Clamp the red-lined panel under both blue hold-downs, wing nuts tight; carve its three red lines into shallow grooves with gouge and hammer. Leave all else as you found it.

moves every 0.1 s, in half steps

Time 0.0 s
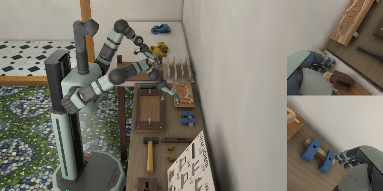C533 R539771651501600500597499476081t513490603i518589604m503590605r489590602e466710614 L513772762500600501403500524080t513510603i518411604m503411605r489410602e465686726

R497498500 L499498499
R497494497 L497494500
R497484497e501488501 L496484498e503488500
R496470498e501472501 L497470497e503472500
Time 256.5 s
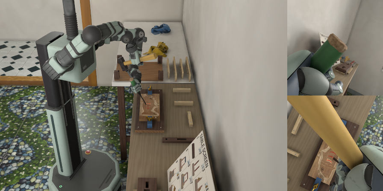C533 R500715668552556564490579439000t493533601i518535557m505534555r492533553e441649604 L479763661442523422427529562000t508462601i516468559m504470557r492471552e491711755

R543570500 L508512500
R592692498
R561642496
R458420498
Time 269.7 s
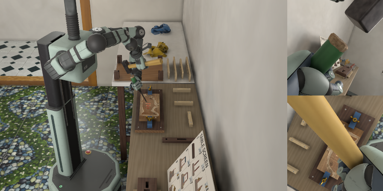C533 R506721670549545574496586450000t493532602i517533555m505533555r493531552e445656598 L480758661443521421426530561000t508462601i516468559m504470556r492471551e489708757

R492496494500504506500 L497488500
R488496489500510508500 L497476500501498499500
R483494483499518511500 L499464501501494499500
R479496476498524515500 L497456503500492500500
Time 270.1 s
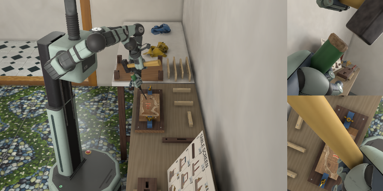C533 R505720668553547570490586450000t493532602i517533555m505533555r493531552e444655598 L480753662445522420425530559000t508462601i516468559m504470556r492471551e488705760

R473498470500530518500 L498458504500486500500
R471498464500536521500 L502468506501482499500
R470500463502538523500 L502506506501482499500
R471502464503536521500 L501544504500484500500
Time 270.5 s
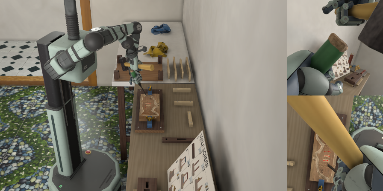C533 R500721661563554556467583456000t493532602i517533555m505533555r493531552e442654597 L481749663454522414419530550000t508462601i516468559m504470556r492471551e485703764

R478504469505532517500e501512483 L499554501500490500500
R480504475505526514500e504514483 L499546499500494500500
R484504482504518513500e502508487 L497532500
R487502488504510510500e500504494 L497520500500498500500
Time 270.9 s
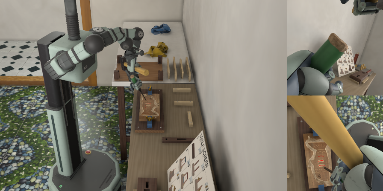C533 R497723655568559544452581466000t493532602i517533554m505533555r493531552e442655594 L482759663459521411416530546000t508462601i516468559m504470556r492471551e487712760

R490500495502506506500e500504494 L496510501
Re500502497
hold
hold
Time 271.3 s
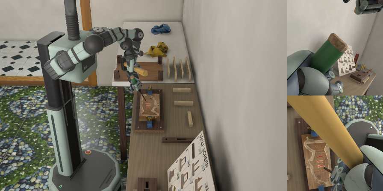C533 R496723654568559542450580467000t493532602i517533554m505533555r493531552e442655594 L482760663459521411416529545000t508462601i516468559m504470556r492471551e487713759

R513516491517492483500 L497506484501500499500
R528532483529484461500 L496512469
R527534479532486458500 L498512464
R519526483526488466500 L499508472501500499500
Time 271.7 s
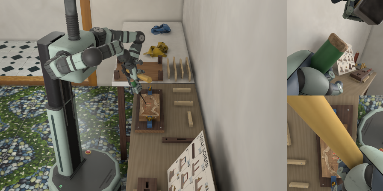C533 R502728652576532557476595479000t493532602i517533554m505533555r493531551e441665580 L482763658459522411416530546000t508462601i516468559m504470556r492471551e490716754

R509512492515492481500 L499508487
L497508500
R494496505 L496504504
L497502503
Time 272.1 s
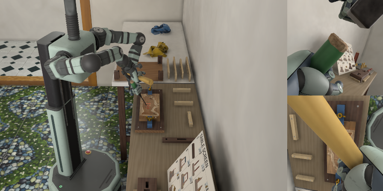C533 R503729652576525560483597482000t493532602i517533554m505533555r493531551e440670575 L482764657460522411416530546000t508462601i516468559m504470556r492471552e490717752

hold
hold
hold
L497500500501500501500
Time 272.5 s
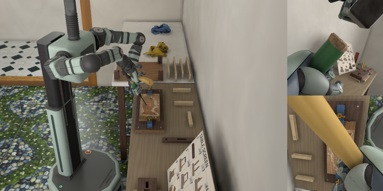C533 R503729651576525560483597482000t493532602i517533554m505533555r493531551e440670575 L482764657460523411416530546000t508462601i516468559m504470556r492471552e490717752

R485474495501504507500 L497498503
R460430485498510513500 L496492501503500503500
R453422483495512512500 L494492502
R469456490 L493498501
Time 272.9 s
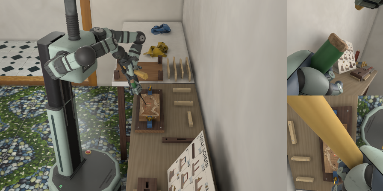C533 R497718649578530555477595481000t493532602i517533554m505533555r493531551e435661575 L481763657459523412416528546000t508462601i516468559m504470556r492471552e490716753

R522558504 L496506498
R590690517502500506500
R567646510
R467426490e463460479
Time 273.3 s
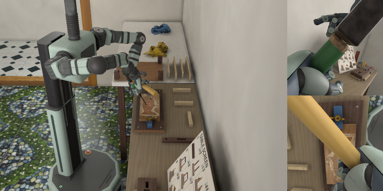C533 R508740651577532555474595482000t493533602i516533554m505534554r493530549e446675580 L483764657460523411416528546000t508462601i516468559m505470556r492471551e490717753

R412312479i502503500m500501499r497503500 L496494501
R434380489i502504502m499501498 L490488501
R481466493i502505502m499501497r497503498 L496490498
Rm499501496r498502496 L509506498
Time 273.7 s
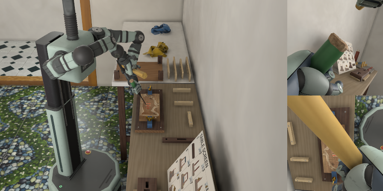C533 R496718648578531555476595481000t493532601i518535558m504534555r490532552e434661575 L481763657460523412416529546000t508462601i516468559m504470556r492471551e490715753

R544570507i500502498m500501495r500501494 L509512498
R590690519i499500495r502501494
R557642513501500501500
R459424491
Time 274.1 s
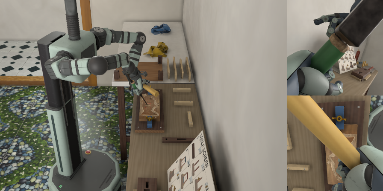C533 R508740650577532555474595482000t493533601i517534557m504533554r492531549e446675580 L484764656460523412416528546000t508462601i516468559m504470556r492471551e491716752

R412312479i500500494m501501499r501502500e411394467 L494494500
R437378489i500500494m501502499r501502498 L492488500
Ri499500494m501503499r500503498 L499490499
R509498498i499501494m501503498r500502496 L509506498
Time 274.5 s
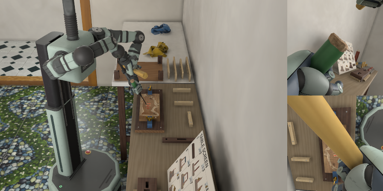C533 R498718648578530555476595481000t493532601i517533555m505534555r492532552e434661575 L483763656460523412416528546000t508462601i516468559m504470556r492471551e491715753

R542570505r500501494 L509512498
R588690518i500501496m500502496
R557642513
R458424492 L499500501
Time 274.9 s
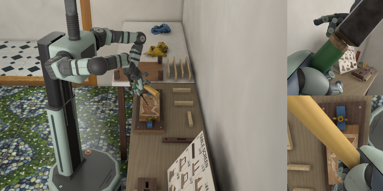C533 R509740650577531555474595482000t493533601i516532554m505534555r492530549e446676580 L485764656460523412416528546000t508462601i516468559m504470556r492471551e491716752

R412312479i501504500m499500498r499503500e413392465 L496494501
R437376489i502505502r499503499 L493488501
R485466495m498501497 L500490497
Ri502504500m499501496r500502496 L510506496
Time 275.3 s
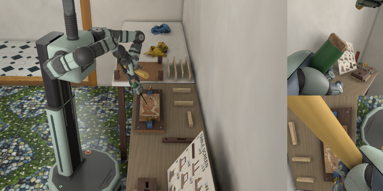C533 R499718648578530555476595481000t493532601i518535557m504534555r491532552e435661575 L484763656460523412416529546000t508462601i516468559m504470556r492471551e491715753

R542570505i501502498m499501495r500501494 L509512498
R588690518i499501495m501501495r501501494
R556640512
R458422492e463458482
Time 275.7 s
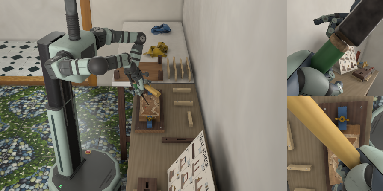C533 R511740650577532555474595482000t493533601i517535557m504533554r492531550e447676580 L486764656460523412416529546000t508462601i516468559m504470556r492471551e491716752

R413312481i499500494m501502500r499502500 L496494501
R440378489i500500494r499502497 L496490504
R486466496m501503499r499502497 L504490502
Ri500500494m500503498r500501495 L513504499
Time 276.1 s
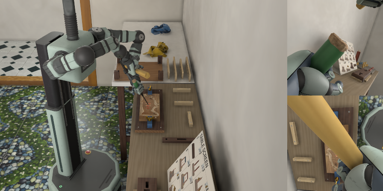C533 R500718648578530555476595481000t493533601i517533555m505534555r491532552e435662576 L485763656460524412416528546000t508462601i516468559m504470556r492471551e491714753

R541570507m500502497r501501494 L509510498
R588690518i500501495m499502496
R557640513
R458422492e464458481
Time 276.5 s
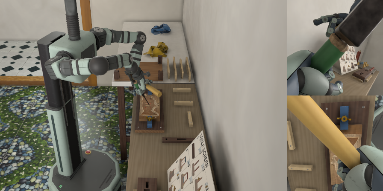C533 R512740650577532555474595482000t493533601i517532554m504534554r492530549e447676581 L487764656460523412416528546000t508462601i516468559m505470556r492471551e491715752

R408312480i501504500m500501499r499503501 L493496501
R431376489i501505502m501501498r499503499 L487490501
R476468494
R504498499i501504501m501501496r500502496 L506506500
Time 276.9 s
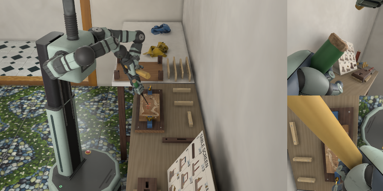C533 R500718648578530555476595481000t493533601i517535557m505534555r491532552e435662576 L485763656460523412416528546000t508462601i516468559m504470556r492471551e491714752

R541570507i500503498m501501495r500501494 L507512499
R590690519i500501496m500501494r501501494
R557640513
R458422492e464458481
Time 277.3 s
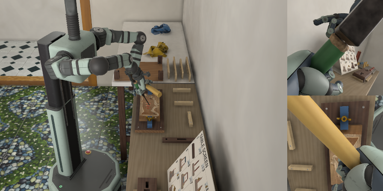C533 R512740650577532555474595482000t493533601i517535557m505533554r492531550e447676581 L487764656460523412416528546000t508462601i516468559m504470556r492471551e491715752

R408312480i500500494m499501500r499502500 L491492502e495500507
R427378490i500500494m499502500r499502497 L483482502e495494512
R472482501m499503499r499502497 L481482503
R506548510i499500494r500501495 L484498503
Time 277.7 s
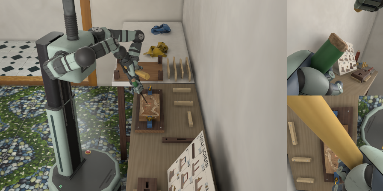C533 R500721649578530555476595481000t493533601i517533555m504534555r491532551e436663576 L483762657460523412416529546000t508462601i516468559m504470556r492471551e490714754

R516564509m500502497r500501494 L487510504
R510546505m501502496r501501494 L490512501
R499518501 L490508501
R490502501
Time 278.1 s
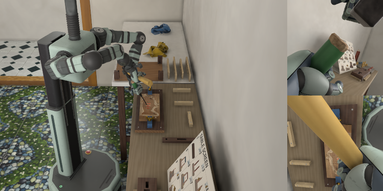C533 R503730650578530555476595481000t493532601i516532554m505534555r492531551e441668577 L483764657459523412416528546000t508462601i516468559m504470556r492471551e490716754

hold
R497498500
hold
R487472498500500503500 L497498497499500501500
